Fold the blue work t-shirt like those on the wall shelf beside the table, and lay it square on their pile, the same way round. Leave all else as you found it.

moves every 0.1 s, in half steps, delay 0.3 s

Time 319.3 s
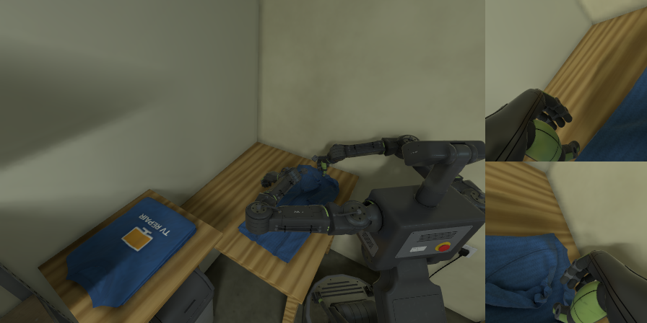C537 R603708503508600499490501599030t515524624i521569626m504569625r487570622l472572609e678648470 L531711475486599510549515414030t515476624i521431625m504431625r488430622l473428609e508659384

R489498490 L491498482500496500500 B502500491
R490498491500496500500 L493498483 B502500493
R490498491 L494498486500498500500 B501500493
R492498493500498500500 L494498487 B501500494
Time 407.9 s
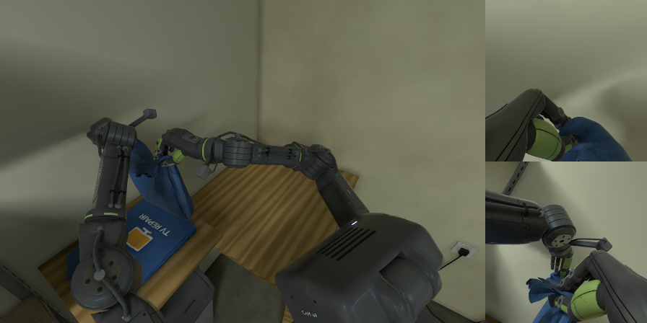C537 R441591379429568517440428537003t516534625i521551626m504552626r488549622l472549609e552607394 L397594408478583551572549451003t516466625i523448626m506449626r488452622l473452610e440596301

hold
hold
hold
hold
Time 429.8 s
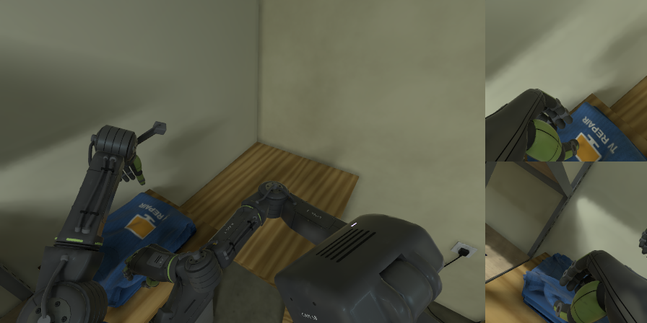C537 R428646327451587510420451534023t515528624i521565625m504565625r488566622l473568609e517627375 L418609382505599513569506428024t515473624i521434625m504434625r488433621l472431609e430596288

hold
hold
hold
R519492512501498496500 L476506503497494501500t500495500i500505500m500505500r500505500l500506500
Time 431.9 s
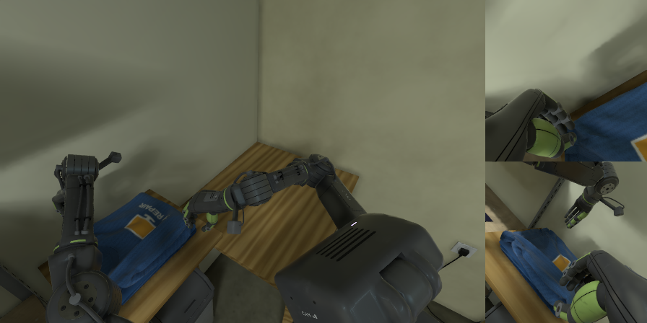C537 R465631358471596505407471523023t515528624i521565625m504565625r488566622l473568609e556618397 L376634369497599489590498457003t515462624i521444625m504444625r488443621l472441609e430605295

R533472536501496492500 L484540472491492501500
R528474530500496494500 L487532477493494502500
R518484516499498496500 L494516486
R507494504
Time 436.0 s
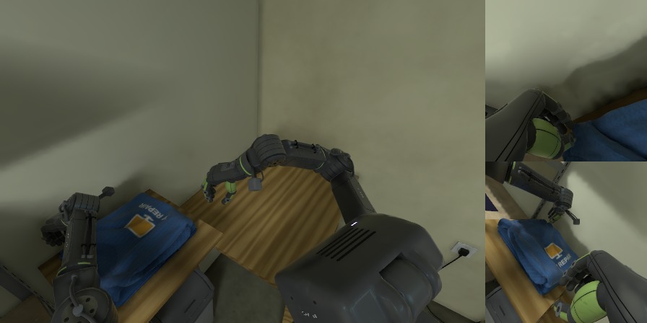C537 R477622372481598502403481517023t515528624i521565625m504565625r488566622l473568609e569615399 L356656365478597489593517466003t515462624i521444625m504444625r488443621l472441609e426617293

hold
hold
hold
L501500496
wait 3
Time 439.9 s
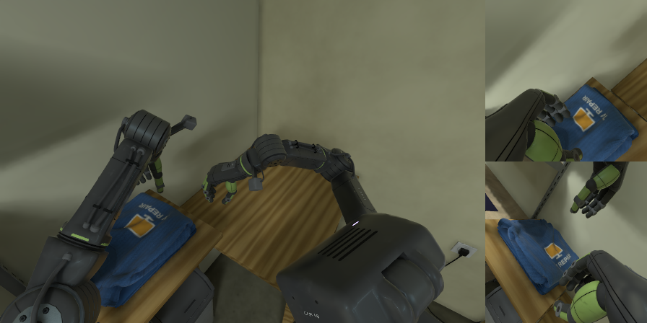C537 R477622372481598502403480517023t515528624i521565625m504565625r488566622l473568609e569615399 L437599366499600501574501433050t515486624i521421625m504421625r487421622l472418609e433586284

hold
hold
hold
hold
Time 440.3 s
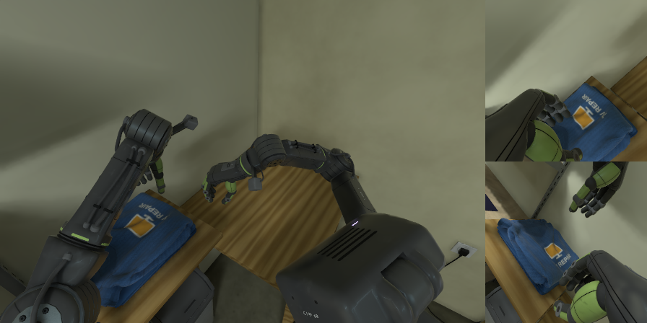C537 R477622372481598502403481517023t515528624i521565625m504565625r488566622l473568609e569615399 L437600366500600500574500433050t515486624i521421625m504421625r487421622l472418609e434585283

hold
hold
hold
hold
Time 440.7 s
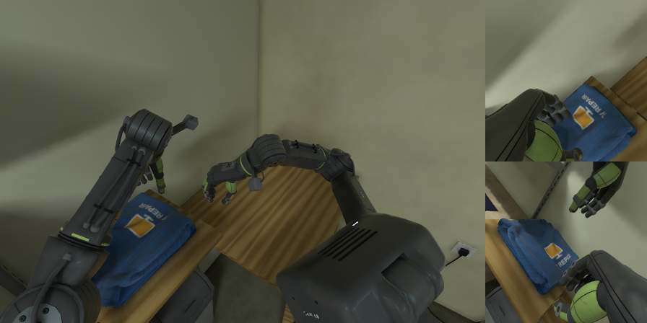C537 R477622372481598502403480517023t515528624i521565625m504565625r488566622l473568609e569615399 L437599366500600500574500433050t515486624i521421625m504421625r487421622l472418609e434585283

hold
hold
hold
hold
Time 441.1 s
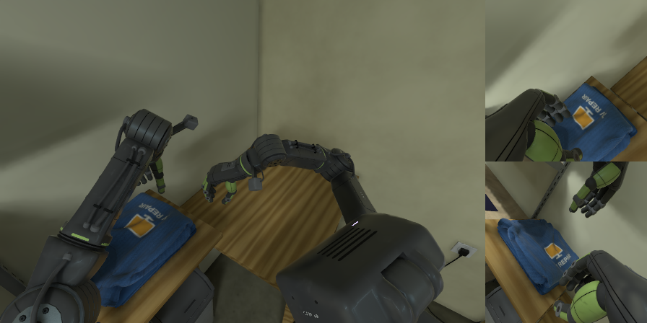C537 R477622372481598502403481517023t515528624i521565625m504565625r488566622l473568609e569615399 L437600366500600500574500433050t515486624i521421625m504421625r487421622l472418609e434585283

hold
hold
hold
hold
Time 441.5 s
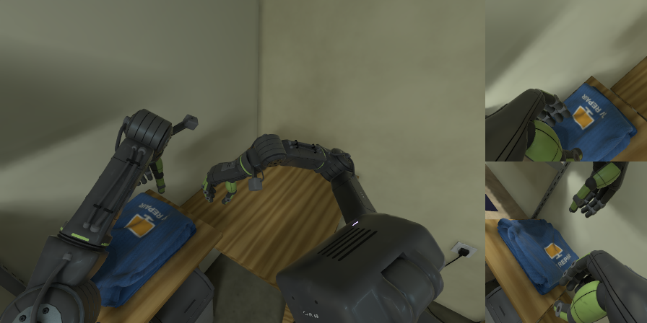C537 R477622372481598502403481517023t515528624i521565625m504565625r488566622l473568609e569615399 L437600366500600500574500433050t515486624i521421625m504421625r487421622l472418609e434585283

done
